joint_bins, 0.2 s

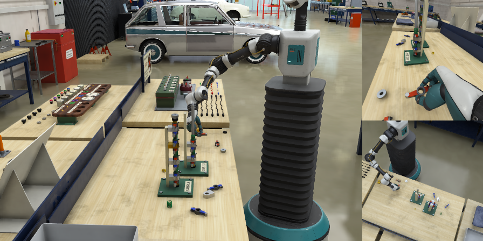R joints -23 63 93 94 -28 0, 368 -457 833, 8 49 -87, 98 -17 0, 11, tips 15 27 124, 15 62 126, 6 44 66, -10 42 59, -22 41 53. Torso joints 411. Base. Camera 2194 287 1587, -86 -40 -32, -42 91 -1

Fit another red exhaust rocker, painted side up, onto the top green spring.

120 131 147 58 139 213 0 129 130 127 129 126 127 128 128 127 128 129 126 128 129 127 128 128 128 128
